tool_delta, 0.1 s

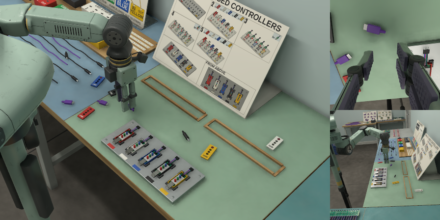R -124 941 1023, 1 100 -1, 59 -1 -80, 36. Base. Camera 1006, 0 69 72, 100 0 0

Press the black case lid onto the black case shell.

R522440504501500507500 B500500500
